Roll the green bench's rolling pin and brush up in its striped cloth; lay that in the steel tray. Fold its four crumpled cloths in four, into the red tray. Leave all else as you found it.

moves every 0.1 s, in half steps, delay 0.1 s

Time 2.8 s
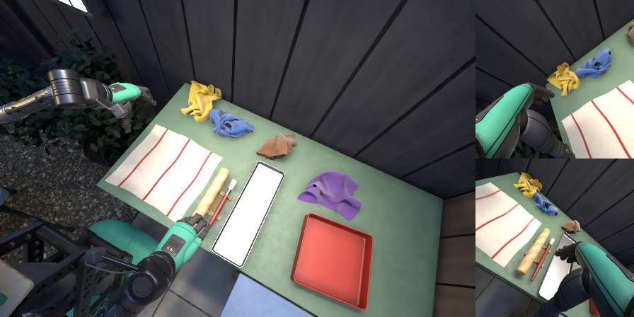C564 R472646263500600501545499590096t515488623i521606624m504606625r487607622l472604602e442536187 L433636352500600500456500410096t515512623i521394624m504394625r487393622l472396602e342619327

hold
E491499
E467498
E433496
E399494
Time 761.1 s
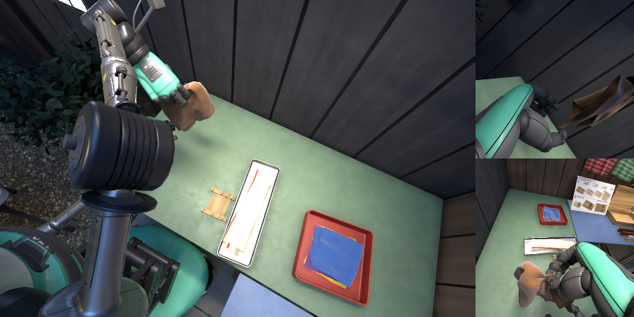C564 R468614352522594528562509422000t515541623i524554625m506553624r490543556l478541551e469558281 L453654349595497531531500405037t515479624i521428626m504427625r487426622l472424609e355660252

L517500508
L524500510e517502518
L527500511e510502529
L526502509e509502528
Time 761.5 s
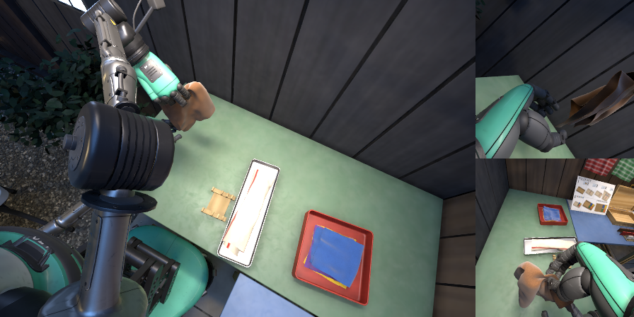C564 R468614352522594528562509422000t515541623i524554625m506553624r490543556l478541551e468558281 L457654350595496531531500405037t515479624i521428626m504427625r487426622l472424609e358660254

L520500508e512502518
L516500506e514502510
L512500504e512500507
Le507500503
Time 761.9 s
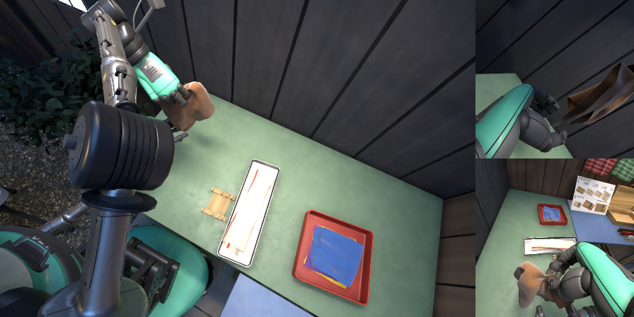C564 R468614352522594528562509422000t515541623i524554625m506553624r490543556l478541551e468558281 L461654352595496531531500405037t515479624i521428626m504427625r487426622l472424609e361661258

L501498502502498499500
Le500500500
L500500500500500500500
hold
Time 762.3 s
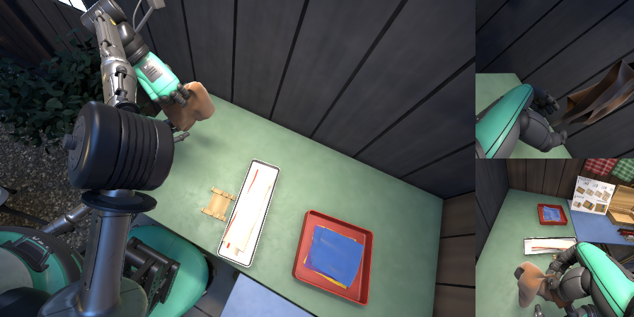C564 R468614352522594528562509422000t515541623i524554625m506553624r490543556l478541551e468558281 L462654353595496532532500405037t515479624i521428626m504427625r487426622l472424609e362661258

hold
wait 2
Lt500498500i500504499m500502500r500502500l500502500
Lt500495500i500507499m500505500r500505500l500505500
Li500506500r500505500l500505500
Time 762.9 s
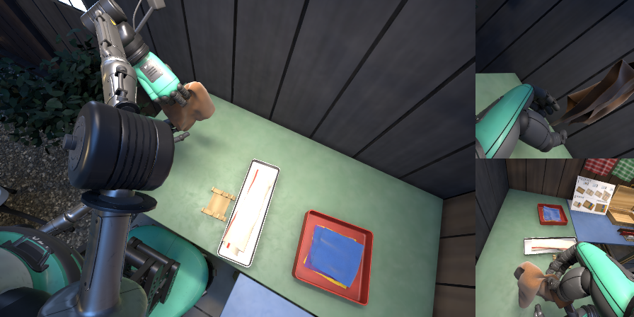C564 R468614352522594528562509422000t515541623i524554625m506553624r490543556l478541551e468558281 L462654353595496531532500405034t515478624i521430625m504428625r487428622l472425609e362661259

Lt500496500i500504500m500505500r500505500l500505500
Lt500496500i500504500m500505500r500505500l500505500
Lt500496500i500505500m500505500r500505500l500505500
Lt500496500i500505500m500505500r500505500l500505500
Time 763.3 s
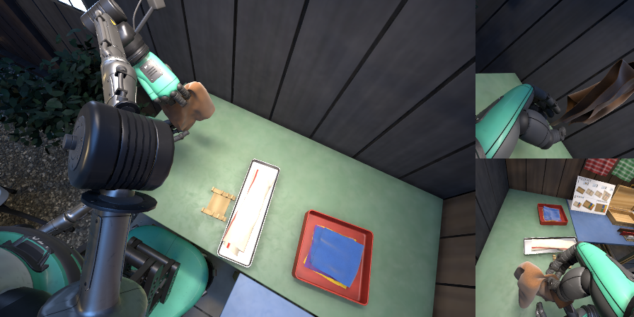C564 R468614352522594528562509422000t515541623i524554625m506553624r490543556l478541551e468558281 L462655353595496531532500405022t515473624i521436625m504435625r487434622l472432609e362661259

Lt500496500i500505500m500505500r500505500l500505500
Lt500496500i500505500m500505500r500505500l500505500
Lt500496500i500505500m500505500r500505500l500505500
Lt500495500i500505500m500505500r500505500l500505500
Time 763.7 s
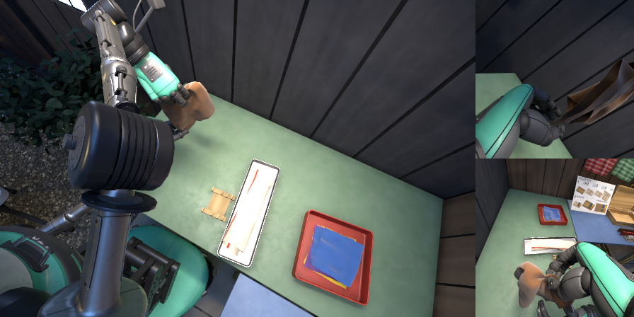C564 R468614352522594528562509422000t515541623i524554625m506553624r490543556l478541551e468558281 L462655353595496531532500405011t515468624i521442626m504441625r487441622l472438609e362661259

Lt500495500i500506500m500505500r500505500l500505500
Lt500495500i500505500m500505500r500505500l500505500
Lt500495500m500505500r500505500l501505500
Lt500495500i500505499m500505500r500505500l501506500
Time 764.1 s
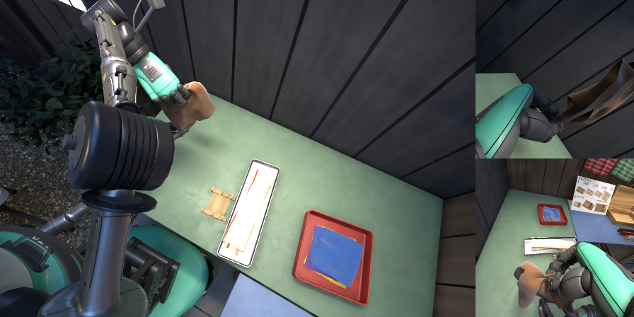C564 R468614352522594528562509422000t515541623i524554625m506553624r490543556l478541551e468558281 L462655353595496531532500405000t515463625i521448626m504447625r487447622l472445609e362661259

Lt500494500i500505498m500505500r500505500l500506500
Lt500493499
Lt500492497i499505498m500502499
Lt502482494i499509497m501504498
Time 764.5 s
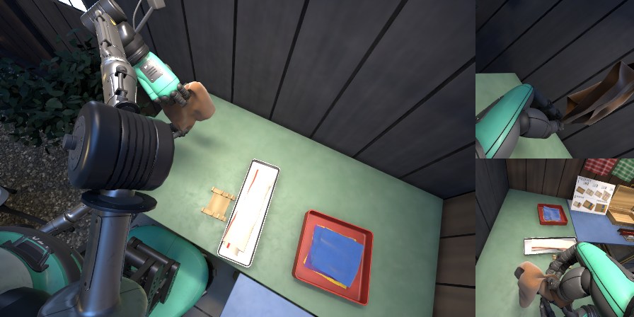C564 R468614352522594528562509422000t515541623i524554625m506553624r490543556l478541551e468558281 L462655353595496531532500405000t514463626i521451625m504452626r487453622l472451609e362661259

Lt503474490i498513495m501506497
Lt503472489i498514494m501506497
hold
Lt504473489
Li496511495
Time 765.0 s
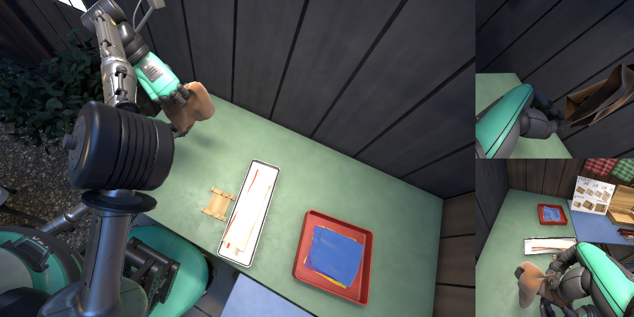C564 R468614352522594528562509422000t515541623i524554625m506553624r490543556l478541551e468558281 L462655353595496531532500405000t514461625i524454624m505452626r487453622l472451609e362661259

hold
hold
Lm500507496
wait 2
R504500499498496501500 L497498499500502500500
R506502498497490502500e518502498 L494496499501506502500
R511504498496482501500e531504496 L491494501499510503500
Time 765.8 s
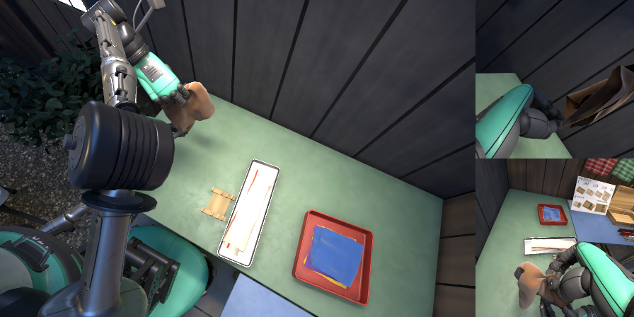C564 R468614352521594528562509422000t515541623i524554625m506553624r490543556l478541551e469558280 L462654353595496531531500405000t513461625i523453624m504452626r487453622l472451609e361661259

R513506498496476501500e539504493 L489492502499514503500
R518506498494472502500e544502490 L488490503498516504500e443496555
R519506497494470502500e545502489 L486488505499518506500e439490560
R519506497494468502500e543498485 L485488503499520506500e441484562
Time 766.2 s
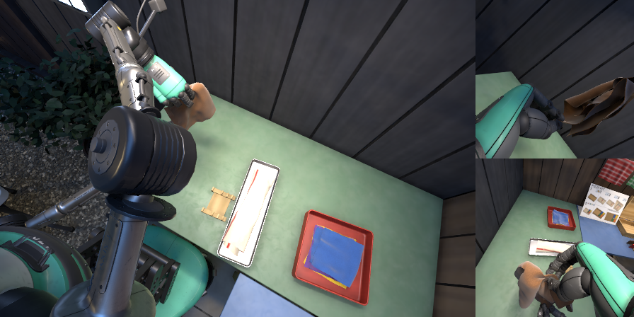C564 R471615352516595527574507433000t515541623i524554625m506553624r490543556l478541551e476559279 L460653353597498523523500403000t513461625i523453624m504452626r487453622l472452609e352661267

R519508497492466503500 L487488502501520504500e440478565
R518508495492466503500 L487488502501520504500e445474564
R517506496494466502500 L488486503499520506500e448470562
R515508494493466500500 L488486503499520506500e448464566
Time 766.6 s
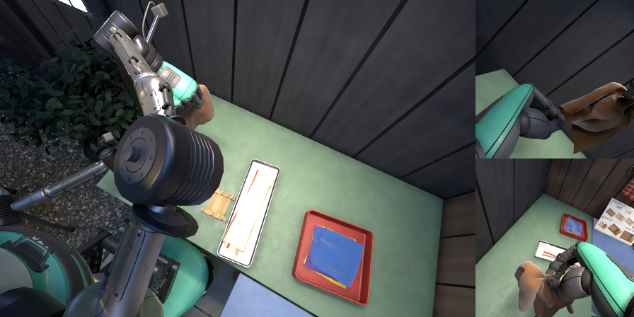C564 R475617351508596526588506452000t515541623i524554625m506553624r490543556l478541551e484557276 L457651353600502509509501400000t513461625i523453624m504452626r487453622l472452609e341657280

R514508493493466500500e535500484 L488486501500520507500e449456571
R514510493494466499500 L488486501501522509500
R513510494494466499500 L491486501501522509500
R513510494495466496500 L491486501501522509500
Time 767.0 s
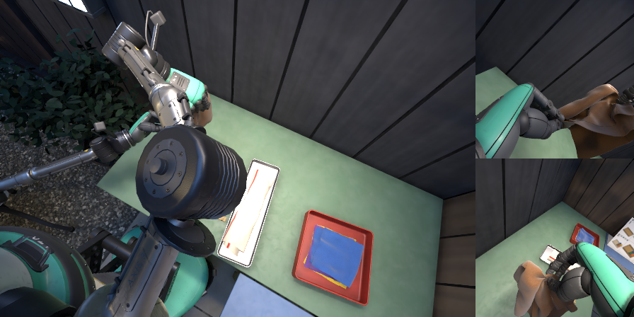C564 R477619350502597522597504475000t515541623i524554625m506553624r490543556l478541551e492557272 L455648353600507495495501400000t513460625i523453624m504451626r487453622l472452609e330648294

R513510494495466496500 L490484500502522511500
R513512494493466497500 L491484501502522511500
R513512494494468499500 L491484501501522509500
R510512493494468499500 L493486500501522509500
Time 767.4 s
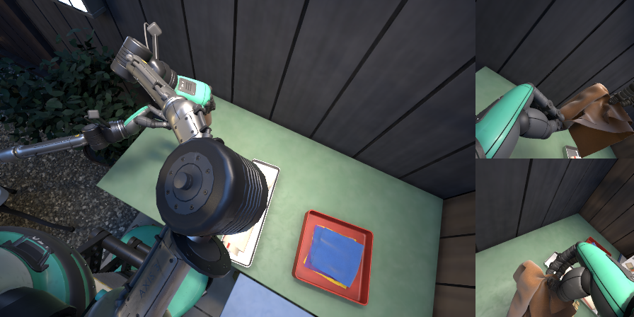C564 R480621348499598518600501500000t515541623i524554625m506553624r490543556l478541551e497556268 L453645353597513480480501402000t513460625i523453624m504451626r487453622l472452609e324635307

R510510493494466499500 L494484502502522511500
R510510493493466497500e523496477 L494484502505522511500
R510510493496466498500e521496478 L494482502508522512500
R508510494496466498500e523498477 L496484501511522512500
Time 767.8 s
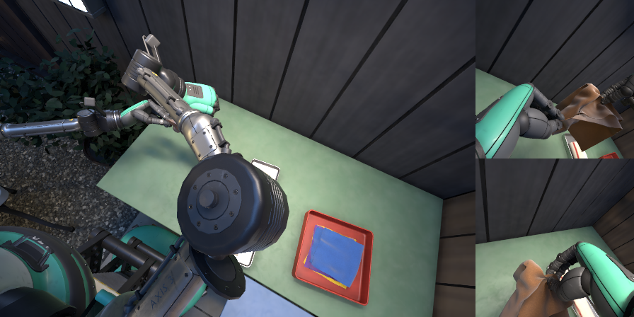C564 R482623347497599514597500523000t515541623i524554625m506553624r490543556l478541551e503556263 L452642352592520466465501406000t513460625i523453624m504451626r487453622l472452609e321621317

R508510494496466498500 L496482501513522513500
R507510493496466498500 L497482499515524512500
R507510493496466498500 L498480501515524512500
R507510493497466499500 L498480501515522512500
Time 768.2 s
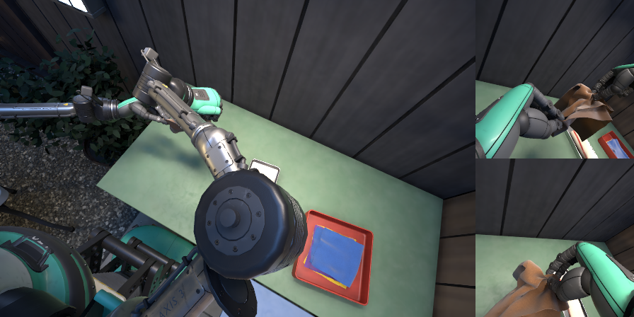C564 R483626346496599510588499547000t515541623i524554625m506553624r490543556l478541551e508557259 L450639352583531454450505413000t513460625i523453624m504451626r487453622l472452609e322607324

R506510491497466499500 L498478501515522512500
R504510492498466497500 L498480501513522513500
R504508492498466497500e519502475 L500478500513522513500
R504508492496468498500i498493497e518502476 L500482500512520511500
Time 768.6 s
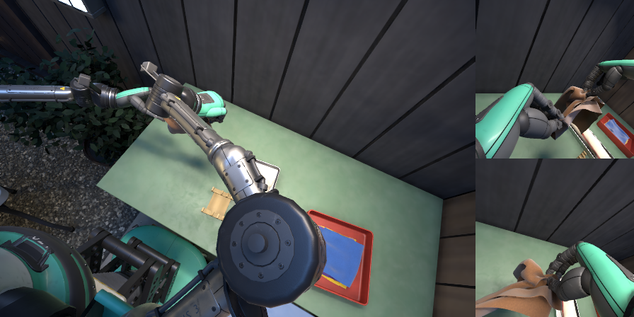C564 R485628344496600507574499567000t516541623i524554625m506553624r490543556l478541551e513559254 L450635352573542446437509423000t513459625i523453625m504451626r487453622l472452609e325596328

R503508493497472499500e515504480 L499482498511518509500
R502506496497480499500 L500486500509514506500
R502504496499486498500 L500490500508510504500
hold
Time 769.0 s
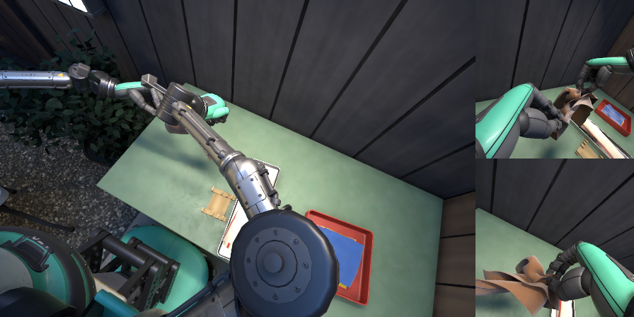C564 R485630343496600504561499580000t516541623i524555625m506552624r490543556l478541551e516559250 L449632352563550441428510432000t513459625i523453625m504451626r487453622l472452609e328590330

R502500499500498500500 L498496501501502502500
hold
hold
hold
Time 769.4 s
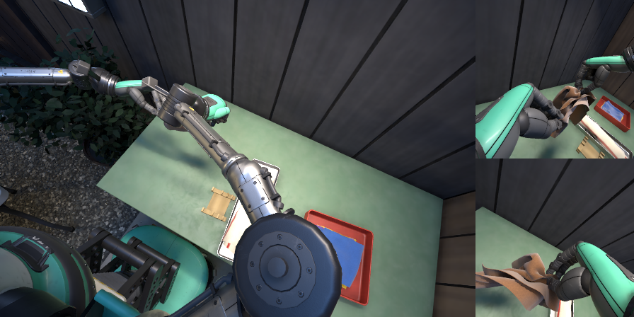C564 R485630342496600503557500582000t516541623i524555625m506552624r490543556l478541551e516559249 L449631352560553440425511434000t513459625i523453625m504451626r487453622l472452609e329589331

hold
R499500498
hold
hold
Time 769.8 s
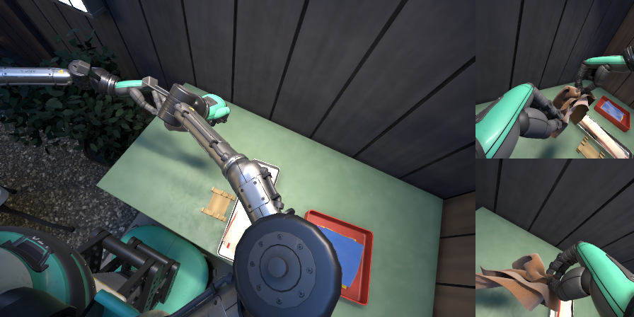C564 R485630342496600503557500582000t516541623i524555625m506552624r490543556l478541551e516560249 L449631352560553440425511434000t513459625i523453625m504451626r487453622l472452609e329589331

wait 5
Rt500506498i499500500m500499499
Rt499488503i501518503m501512503r500495508l501497503
Rt498465504i500536503m500529505r499499538l504493522
Rt499455502i499538500m499542503r496534563l501508548
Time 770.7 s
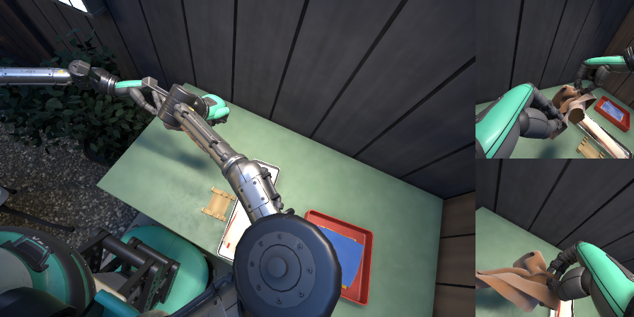C564 R485630342496600503557500582001t516541623i523559626m506554624r490541558l478541551e516560249 L449631352560553440425511434000t513459625i523453625m504451626r487453622l472452609e329589331

Rt500463498i497531496m498538499r497567553l494547552
Rt501479497i497515496m498523498r498564524l491569527
Rt500488497i499511496m499513497l495548505
Ri500505498r501511498l498520495
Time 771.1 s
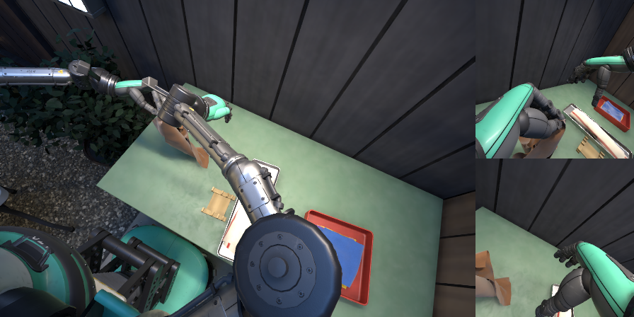C564 R485630342496600503557500582092t515494625i521601626m504600627r487596623l475580610e516560249 L449631352560553440425511434000t513459625i523453625m504451626r487453622l472452609e329589331

Rl499508496
Ri500499501m500501500
Ri500499501
Ri499500500
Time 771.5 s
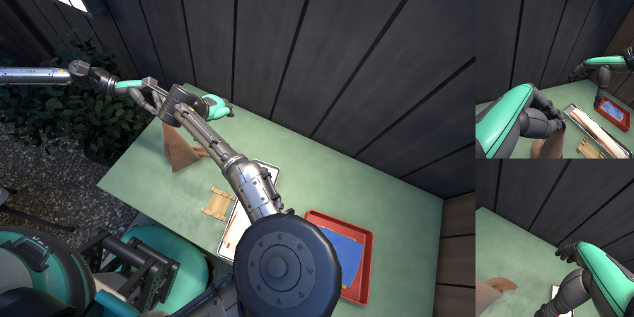C564 R485630342496600503557500582096t515488623i521605624m504606625r488606621l472603603e516560249 L449631352560553440425511434000t513459625i523453625m504451626r487453622l472452609e329589331

Ri500501500l500502499
R502500499500498500500t500510502i500496501m500495500r500495500l500496502 L499498498502502499500
R505500497501494502500t500516502i500491501m500489500r500489500l500491504 L499494498504504499500
R508500494501488504500t500515501i500486501m500488500r500488500 L497490499508506497500
